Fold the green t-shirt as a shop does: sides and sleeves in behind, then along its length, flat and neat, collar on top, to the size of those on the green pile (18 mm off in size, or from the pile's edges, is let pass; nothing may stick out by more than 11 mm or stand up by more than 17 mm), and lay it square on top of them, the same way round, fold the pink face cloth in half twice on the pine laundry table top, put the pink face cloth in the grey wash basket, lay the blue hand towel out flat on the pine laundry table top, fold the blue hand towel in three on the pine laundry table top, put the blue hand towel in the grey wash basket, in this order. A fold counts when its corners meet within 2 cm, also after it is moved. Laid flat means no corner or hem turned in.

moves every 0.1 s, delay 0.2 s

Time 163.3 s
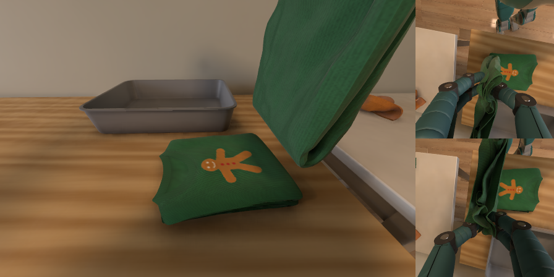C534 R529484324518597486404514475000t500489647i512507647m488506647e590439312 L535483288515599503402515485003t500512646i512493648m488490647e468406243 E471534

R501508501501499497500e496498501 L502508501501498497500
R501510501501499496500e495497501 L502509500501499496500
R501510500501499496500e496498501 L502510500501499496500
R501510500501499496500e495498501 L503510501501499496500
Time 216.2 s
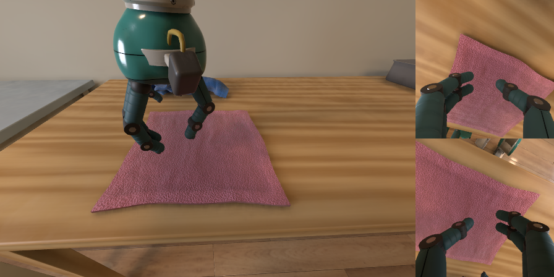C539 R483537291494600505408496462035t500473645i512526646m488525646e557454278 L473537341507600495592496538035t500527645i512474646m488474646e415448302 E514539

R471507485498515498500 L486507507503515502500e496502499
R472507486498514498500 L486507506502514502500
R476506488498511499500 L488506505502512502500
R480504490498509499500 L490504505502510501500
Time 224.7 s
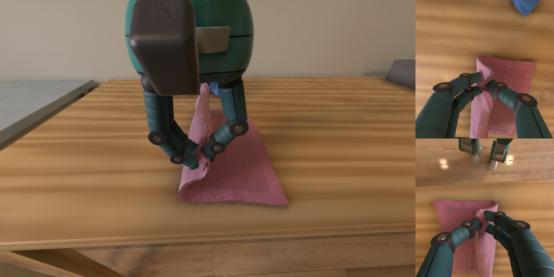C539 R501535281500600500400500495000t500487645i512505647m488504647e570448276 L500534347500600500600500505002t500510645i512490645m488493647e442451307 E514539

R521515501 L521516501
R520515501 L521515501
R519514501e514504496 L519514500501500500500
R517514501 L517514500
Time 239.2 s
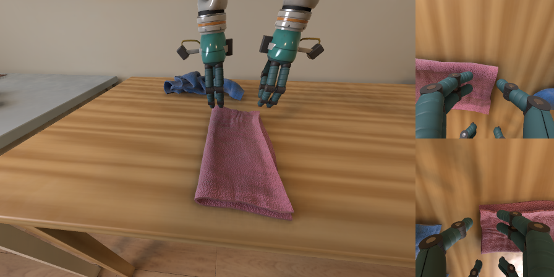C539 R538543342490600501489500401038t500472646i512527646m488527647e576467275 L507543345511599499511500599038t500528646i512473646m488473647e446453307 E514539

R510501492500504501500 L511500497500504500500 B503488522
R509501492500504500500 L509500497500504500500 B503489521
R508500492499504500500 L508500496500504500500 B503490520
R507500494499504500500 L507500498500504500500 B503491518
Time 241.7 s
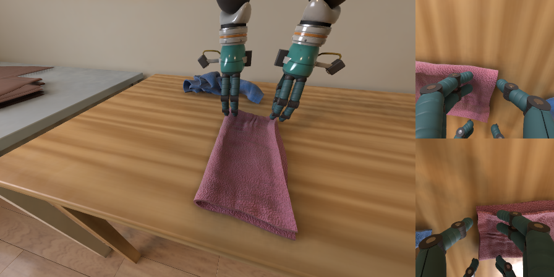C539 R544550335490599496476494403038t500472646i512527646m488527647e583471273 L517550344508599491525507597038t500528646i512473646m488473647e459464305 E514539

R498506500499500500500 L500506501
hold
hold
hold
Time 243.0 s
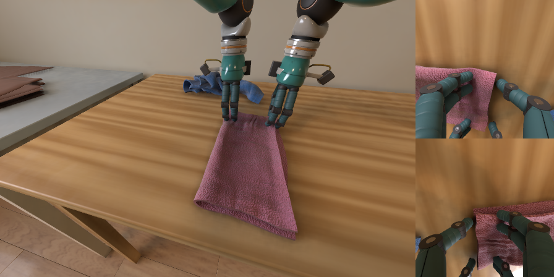C539 R543554335490599494476491403038t500472646i512527646m488527647e580474274 L517554344507599489525509596038t500528646i512473646m488473647e462468304 E514539

hold
R500501500
Lm500501500
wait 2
R500501501
hold
R500501500i500499501
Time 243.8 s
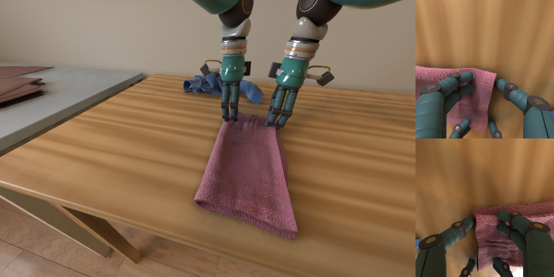C539 R544554335490599494476491403038t500472646i512527646m488527647e580474274 L517554345507599489525509596038t500528646i512473646m488473646e462468304 E514539

hold
Li500499501
hold
Rt500505500i500494500m500496500 Lt500495500i500503501m500504500
R500501500m500495500 Li500505500m500505500
R500501499499500501500t500506500i500493499 L500501499499500501500t500495500i500505500
R500501498t500506500i500493499m500495500 L500501498t500495500i500506500m500505500
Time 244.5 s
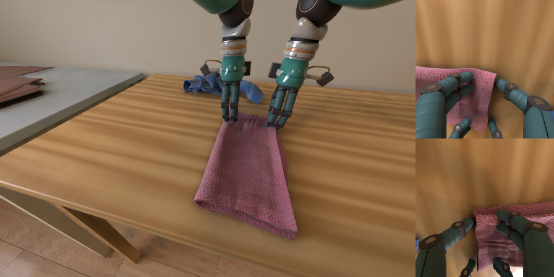C539 R543555335490599494476491403034t500474646i512525647m488526647e580474274 L517554344507599489525509596035t500526646i512474647m488474647e462468304 E514539

R500502498499500500500t500506500i500494499m500495500 L500502497499500500500t500495500i500506500m500505500
R499501498499500500500t500506500i500494500m500495500 L499501497499500500500t500495500i500506500m500505500
R499501497498500500500t500506500i500495500m500495500 L499502497t500495500i500506500m500505500
R499501497t500506500i500495500m500495500 L499501498499500500500t500495500i500506500m500505500
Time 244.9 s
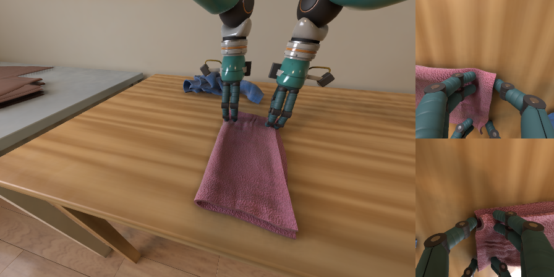C539 R543555334489599492476490403023t500480646i512520647m488521647e580474274 L517554344506599488525511596024t500520646i512479647m488479647e462469304 E514539

R499501498499500501500t500506500i500495500m500495500 L499501498498500500500t500495500i500505500m500505500
R500501498499500501500t500506499i500495500m500495500 L499502498t500495500i500506500m500505500
R500501498499500500500t500507499i500495500m500495500 L500502498499500501500t500494500i500506500m500505500
R499501498499500500500t500506499i500495500m500495500 L499501498499500501500t500494500m500505500
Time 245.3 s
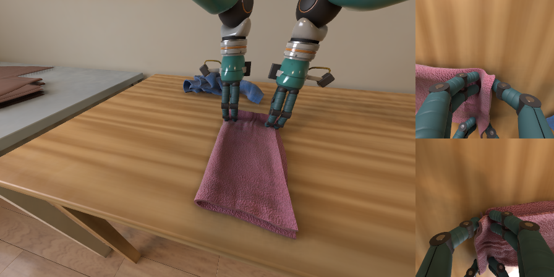C539 R543555332488599490476487404010t500487646i512513647m488515647e580474273 L517554342506599485525513596012t500514646i512485647m488485647e462469304 E514539

R499501498498500500500t500506500i500495500m500495500 L499501497t500494500i500506500m500505500
R499501497t500506500i500494500m500495500 L499501497499500500500t500493499i500506499m500506499
R499501497499500500500t500506500i500494500m500494500 L499502497498500500500t500498499i500507499m500506499
Rt500501499i500493500m500494500 Li500508499m500507499
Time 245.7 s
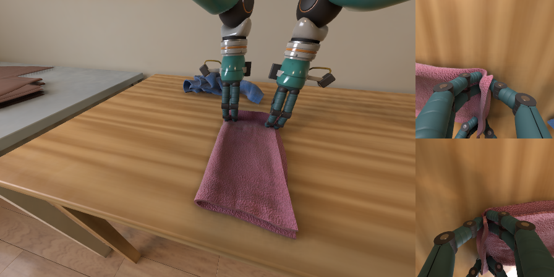C539 R543555331488599488476485404003t500491646i512510647m488511647e580475274 L517553341505599484525514596006t500511647i512488648m488488647e462468304 E514539

Ri500492499m500493499 Li500503499
Ri500491498m500492499 Lm500507499
Ri500496498m500492498 Lm500507499
Rt500509496i500493496m500494497 Lm500508499
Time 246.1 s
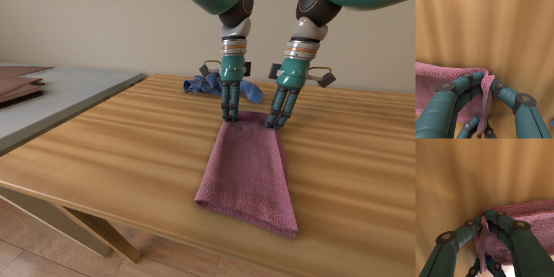C539 R542554331488598487476485404001t500489647i512507648m488508648e580475274 L517553341505598483525516596005t500513647i512490648m488491648e462469304 E514539

Rt500515494i500490495m500491495 Lt500493497i500505498m500505497
Rt500518492i500487494m500488494 Lt500488495i500509497m500508496
Rm500488494 L500502500500500501500t500483493i500512495m500512494
Lt500483493i500513495m500513494
hold
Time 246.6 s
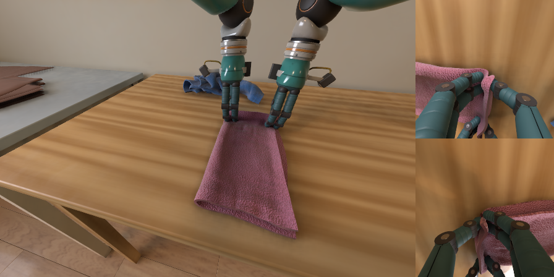C539 R542554331488598487476485404000t500490646i512505647m488507647e580475274 L517553340505598482525516596003t500512646i512490647m488493648e462469304 E514539

L499502500
hold
R500501500 L499501500
R500497499 L499498499
R499493498 L499494497
R498488495e506488499 L498488495
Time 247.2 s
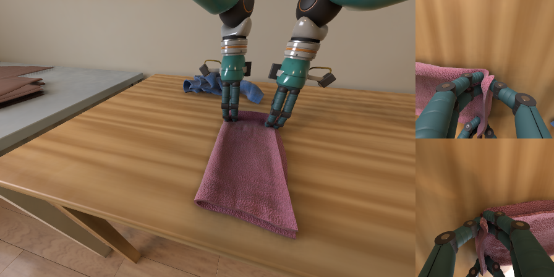C539 R542554330488598487476485404000t500490646i512505647m488507647e581474273 L516553340504598482525516596002t500511646i512491647m488493647e462468304 E514539

R497483493 L497483493
R497480491 L497481490
R496482488 L497482488
R496482487 L496482487
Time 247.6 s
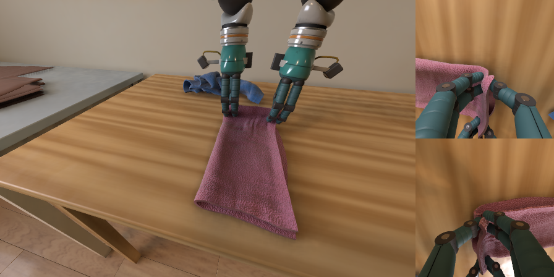C539 R541547327488599487476485404000t500491646i512505647m488506647e585469272 L515546337504598483525515596002t500511646i512491647m488493647e457461305 E514539

R495482485499500501500 L495482486
R495483484 L494484485
R494485483 L494486484
R494488482e510487495 L494488482
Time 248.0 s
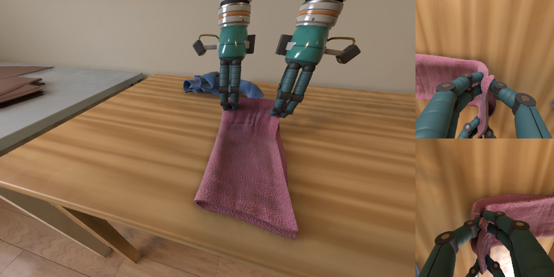C539 R539538320488598487476485404000t500491646i512505647m488506647e590463270 L513537330505598483525515596002t500511646i512491647m488493647e451453306 E514539

R495491481 L495490481
R494492480 L494492481
R494492480 L494492480
R494494481 L494494481
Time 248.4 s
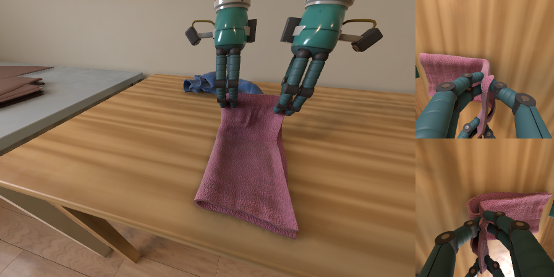C539 R537533312488598487476485404000t500491646i512505647m488506647e595458268 L511533322505598483525515596002t500511646i512491647m488493647e445446306 E514539

R494496483 L495496483
R496498487 L496498487e496492498
R497499491 L497499491499500500500
R499500495
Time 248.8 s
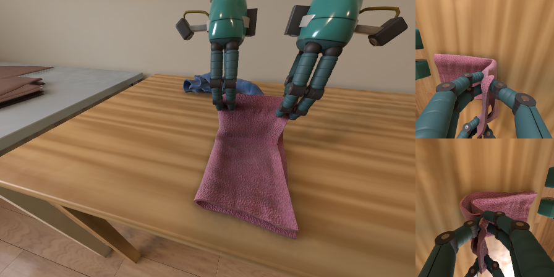C539 R535532305488598487476485404000t500491646i512505647m488506647e598456266 L509531315505598483525515596002t500511646i512491647m488493647e442442305 E514539

hold
hold
L500500500
hold
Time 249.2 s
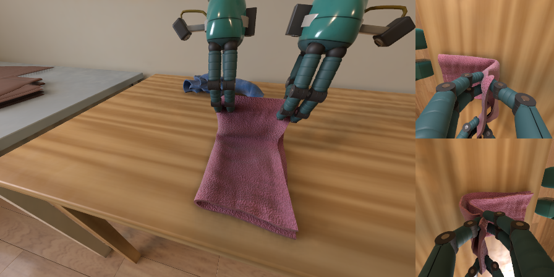C539 R534532304488598487476484404000t500491646i512505647m488506647e598456265 L509531314505598482525516595002t500511646i512491647m488493647e441442305 E514539

hold
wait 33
R498502496 L499501496501500500500
R497503491501500500500 L497503491
R496505485502500500500 L495505485501500500500
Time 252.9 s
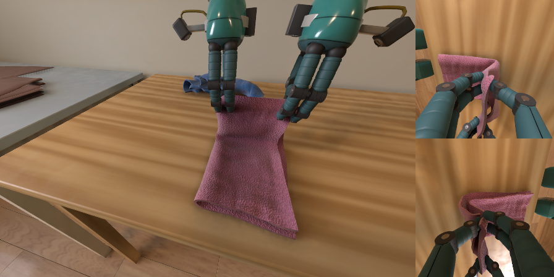C539 R534532303488598487476484404000t500491646i512505647m488506647e598456265 L508531313505598483525515596002t500511646i512491647m488493647e441442305 E514539

R495507481502500499500e504497497 L494507481502500499500
R494509479502500499500e503497498 L494508480502500499500
R494509480 L494509480502500500500
R494510480502500500500 L494510481502500500500
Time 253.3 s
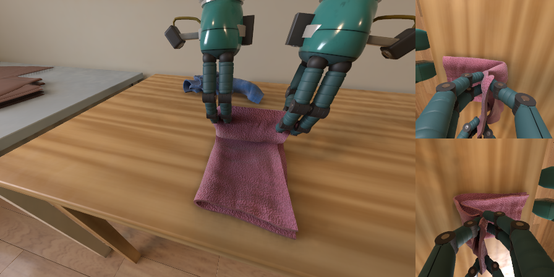C539 R532535296489599490476488404000t500491646i512505647m488506647e600456264 L506534306505599485525513596002t500511646i512491647m488493647e439440304 E514539

R494510481 L494510481502499499500
R494512481502500499500 L494511482502499499500
R494513482502500499500 L494512482502500500500
R495514483502500500500 L494513483502500500500
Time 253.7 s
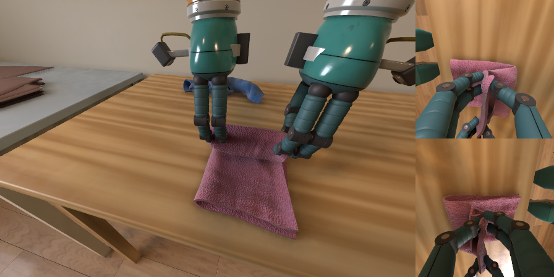C539 R529540287489599493476491403000t500491646i512505647m488506647e601457263 L504539298506599489525509596002t500511646i512491647m488493647e439438304 E514539

R496514484502500500500 L495514484502500499500
R496511487502500499500 L496512487502500499500e507499499
R497508492 L497508492
R499504496 L499503497
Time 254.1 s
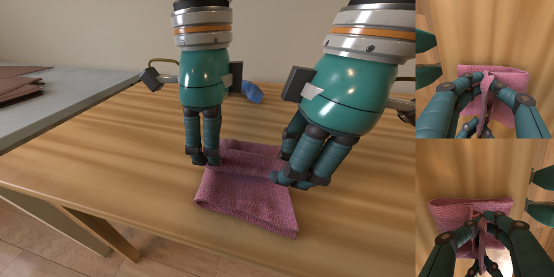C539 R527546280490599497476494403000t500490646i512505647m488506647e601460264 L502545291507599492525506597002t500511647i512491647m488493647e441438304 E514539

R500502498500500500500
R500500500
hold
hold
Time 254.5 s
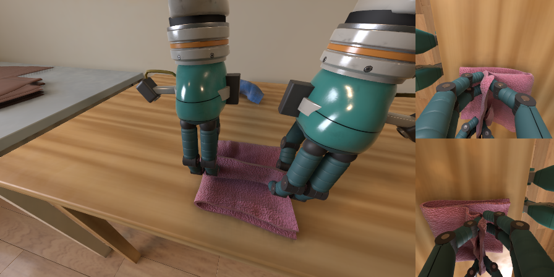C539 R527547280490599497476495403000t500490646i512505647m488506647e601461264 L501546290507599492525506597002t500511647i512491647m488493647e441439304 E514539

R500501498 L499501499
R500503495 L499503497
R500504493 L499504496
R499504493 L498503497
R499503494 L498503497
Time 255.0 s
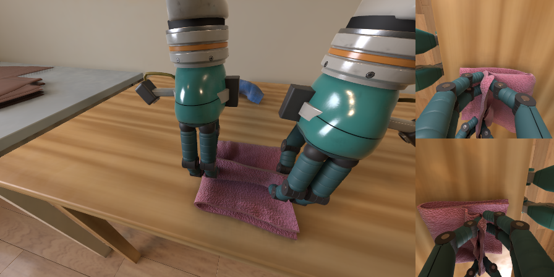C539 R527548278490599497476495403000t500490646i512505647m488506647e601462263 L501547289507599492525506597002t500511647i512491647m488493647e442439304 E514539

R500503495 L499503497
R500502496
hold
L499500500
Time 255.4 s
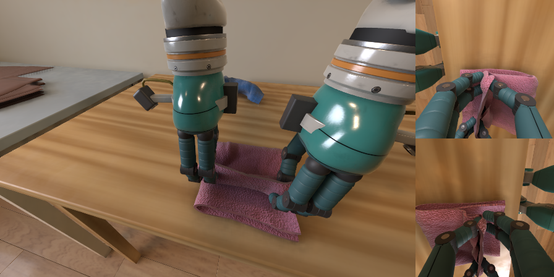C539 R527549276490599497476495403000t500490646i512505647m488506647e601462263 L501548288507599492525506597002t500511647i512491647m488493647e442439304 E514539

hold
Rm500489495 Lt500485493i500512495m500511495
R500500499499500500500t500506496i500498498m500498498 L500500499499500501500t500494495i500503497m500503497
R500500498498500501500t500489499i500515500m500514500 L499500498498500501500t500510499i500488500m500486500
R500500497497500501500t500477500i500524500m500521500 L499500497497500501500t500521499i500478499m500479499
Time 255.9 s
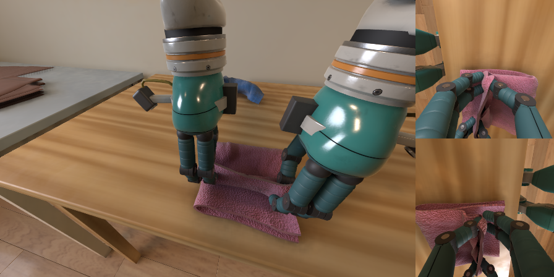C539 R527549275490599496476494403000t500490646i512505647m488507647e601463264 L501548288507599492525506597003t500512646i512491647m488493647e442439304 E514539

R500499497497500501500t500474500i500524500m500524500 L499499497497500500500t500523500i500476500m500475500
R499499498497500501500t500482500i500519500m500518500 L499499498497500500500i500483500
R499499498497500501500t500493499 L499500497497500501500t500507500i500492500m500490500
R499500497497500501500 L500500497497500501500i500498500
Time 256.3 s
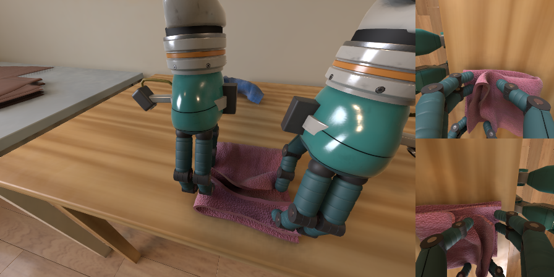C539 R526549274489599491476489404047t500466646i512530647m488530647e601463263 L500547287506599487525511596049t500534645i512468647m488469647e441441304 E514539

R499500497497500501500 L500499497497500501500m500499500
R499499497497500500500 L499499498497500501500
R499499498497500500500e499497501 L499499498497501501500
R499499498497500501500e499497501 L500499497497500500500
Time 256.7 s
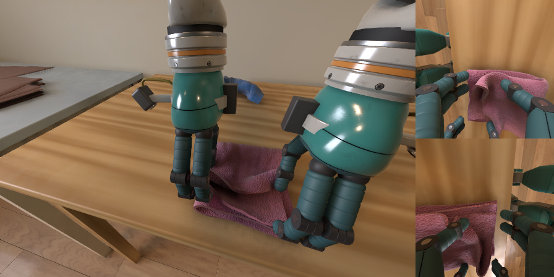C539 R526548273488598487476485404050t500466645i512533647m488533647e601463263 L500547285504598483525516596051t500535646i512467647m488467646e440442305 E514539

R500499497497499501500 L500499497497500500500
R500499497497500501500 L499500497497500501500
R499499498497500501500 L499499498498500501500
R499499497497500501500 L499499497497500501500
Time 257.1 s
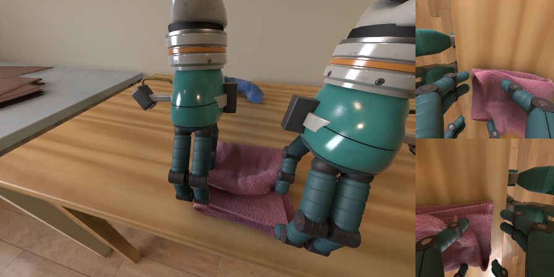C539 R526548271487598483477480405050t500466645i512533647m488533647e601463263 L499547284504598478525520595051t500535646i512467647m488467646e440443305 E514539

R499499497497500501500 L500498498497500501500
R500499498497500500500 L500499498497500501500
R500499499498500500500 L499499499497500501500
hold
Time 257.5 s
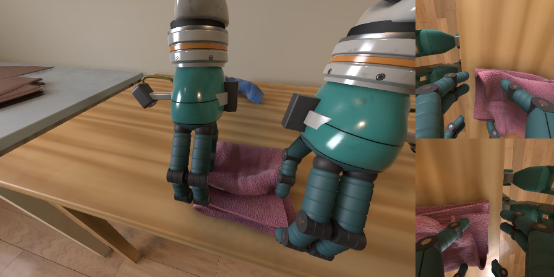C539 R526547270486596478477475406050t500466645i512533647m488533647e601463263 L499546283502596474525525594051t500535646i512467647m488467646e439444305 E514539

R500500500499500500500 L500500500
hold
hold
R499495496
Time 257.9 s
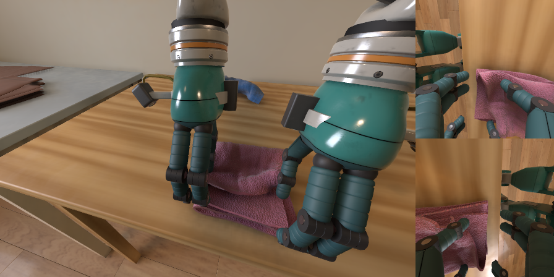C539 R525547270486596477477474406050t500466645i512533647m488533647e601464263 L499546283502596473524526593051t500535646i512467647m488467646e439445305 E514539

R499490493501500500500
R500487496503500500500
R502487501505500499500
R503489506507500498500
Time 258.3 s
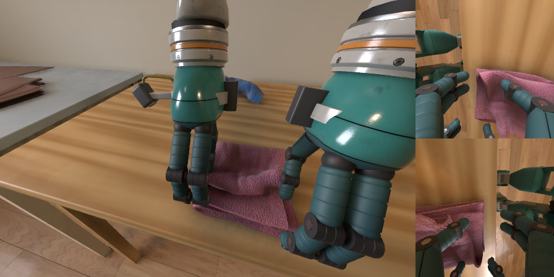C539 R525544268486597479477476406050t500466645i512533647m488533647e602461263 L499546283502596473524526593051t500535646i512467647m488467646e439445305 E514539

R504492510508500498500
R504494513508500498500
R504495513507501498500
R505496514507501498500
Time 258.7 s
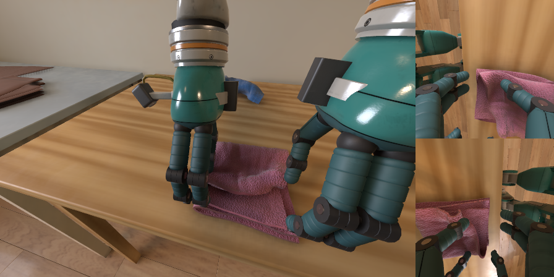C539 R527539273489599492476489404050t500466645i512533647m488533647e603457262 L499546283502596473524526593051t500535646i512467647m488467646e439445305 E514539

R505497515507500498500
R504499513506500498500
R502500509504500499500
R501500505
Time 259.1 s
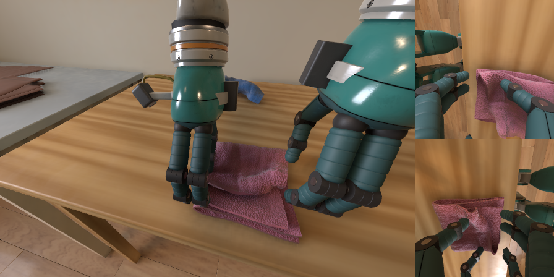C539 R529539279491600500475498403050t500466645i512533647m488533647e603455262 L499546283502596473524526593051t500535646i512467647m488467646e439445305 E514539

R501499502501500500500
hold
hold
R499500499500502500500t500504501i500495500m500495500 L500498500500500499500
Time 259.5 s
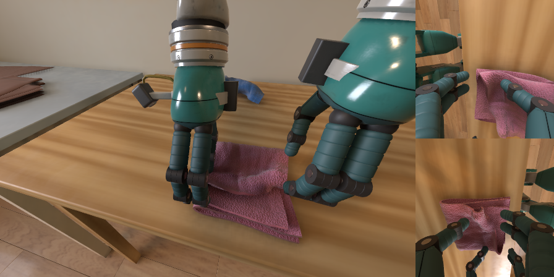C539 R529538280491600502475500403050t500466645i512533647m488533647e603455261 L499546283502596473524526593051t500535646i512467647m488467646e439445305 E514539

R499499499500505500500t500507501i500493500m500493500 L499496500501500499500
R499499499499508500500t500504499i500496499m500496499 L498494500502500499500
R499498498499510500500t500503500i500497500m500497500e498496501 L498493500502500498500
R499498498499512500500t500503500i500498500m500498500 L497492500502500497500
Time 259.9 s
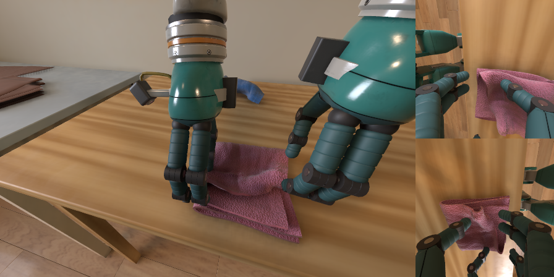C539 R529538280492600502469500405040t500471646i512528647m488528647e603455261 L499544283503597474525524594051t500535646i512467647m488467646e438443305 E514539

R498498498499514501500t500506499i500496499m500496499 L496490501503500497500
R498498497498516501500t500503500i500497500m500497500 L495491501503500497500
R499499497498518500500t500503499i500497499m500497499 L495492501503499497500
R498499497498518500500t500507498i500494499m500494499 L494493502504499496500
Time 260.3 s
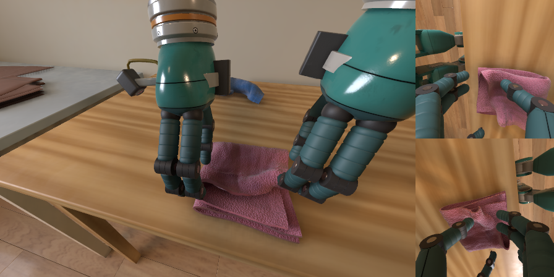C539 R528537279492600502447497416032t500475645i512525646m488525646e603454262 L497540283508597479526519595051t500535646i512467647m488467646e433439304 E514539

R498499498499518501500t500501500i500499500m500499500 L493495502505499496500
R498500498499518501500t500505499i500496499m500496499 L493496502505499496500e492488495
R499500497498518501500t500499501i500500501m500500501 L493496502505500496500e491490495
R498499497498517500500t500504499i500497499m500497499 L493497503506500496500
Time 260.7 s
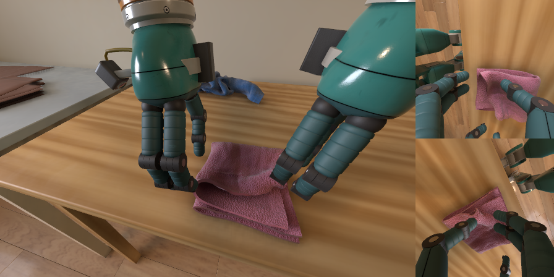C539 R528537278492600502428496431026t500479644i512522646m488522646e603455262 L495538284514598485525511596051t500535646i512467647m488467646e429434302 E514539

R498499498499517500500t500497501i500501501m500501501 L492497503506499497500
R498501498499518501500t500497501 L493498503504499497500
R499502497498518501500e499500500 L495499502503500498500
R499503497498518500500 L497500501502500499500
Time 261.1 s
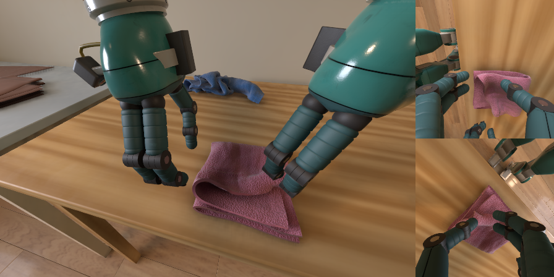C539 R527537276491600502410493456027t500478645i512522646m488522646e602455262 L491537286519598494525501597051t500535646i512467647m488467646e424432300 E514539

R499503498499517500500
R498505498499517501500
R498505498498518501500
R498506497498518501500
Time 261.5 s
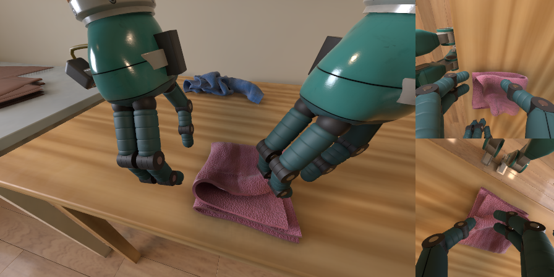C539 R526539275491600502402492482028t500477645i512522647m488522646e602457263 L491537286520598495525500597051t500535646i512467647m488467646e422432300 E514539

R499507497499517500500
R499507498499516500500
R499507498498515501500
R499507498499514501500
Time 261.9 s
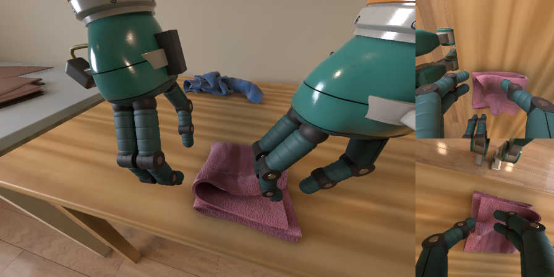C539 R526541274492600502400492505028t500477645i512522647m488522646e601460263 L491537286520598495525500597051t500535646i512467647m488467646e422432300 E514539

R499506499499511500500
R499504499499508500500
R499503499500505500500
R500501499500503500500
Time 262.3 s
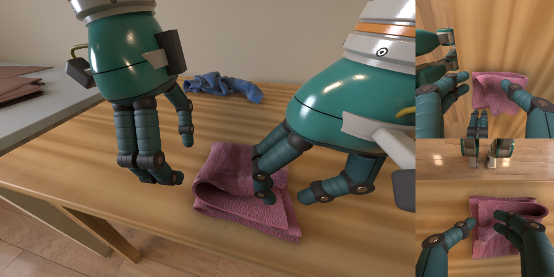C539 R525544274492600502403491522028t500477645i512522647m488522646e601463263 L491537286520598495525500597051t500535646i512467647m488467646e422432300 E514539

hold
R500500500
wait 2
R500503500
R500507500500500501500
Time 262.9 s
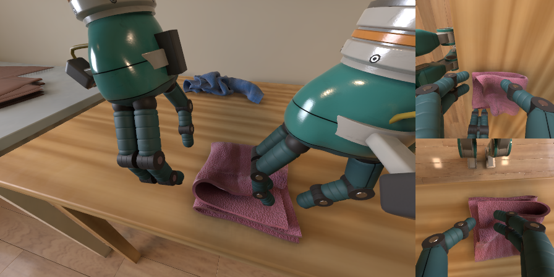C539 R525544274492600502404491525028t500477645i512522647m488522646e601463263 L491537286520598495525500597051t500535646i512467647m488467646e422432300 E514539

R500510500500500502500e502505499
R500512500501500502500e502506498
R500513500501500502500e502508498
R500512500501500502500
